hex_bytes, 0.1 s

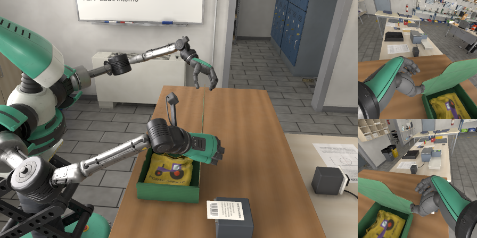R 74 496 707, 5 71 70, 100 1 -9, 40, tips 15 19 124, 21 74 125, 4 75 125, -13 75 121, -28 77 109. L 111 491 1152, -6 71 -71, -100 1 9, 40, tips 15 -19 124, 21 -74 125, 4 -75 125, -13 -76 122, -28 -77 109. Base. Camera 1597, 0 49 87, 100 -1 0

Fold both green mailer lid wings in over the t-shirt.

7FF7FF82F800800800A098008008008007F48008007F28018008008008008008008037FD8348008008009D47FF7E27F780080E800800811806800800800800800800800800800
